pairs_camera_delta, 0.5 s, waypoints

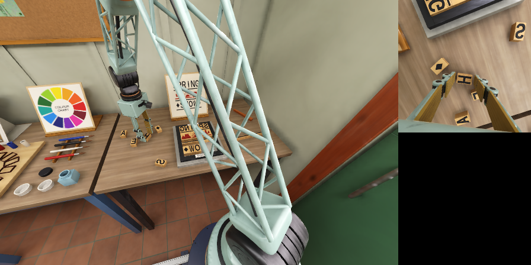R -312 8 788, 0 73 68, -27 66 -70, 62. Base. Head -29 43. Camera 584, 0 -73 -68

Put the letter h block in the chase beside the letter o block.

position x=+0 y=-4 z=-3 grip=-21 | base forward=+0 left=+0 turn_left=+0.0 | head pan=+0.1 tilt=+0.0
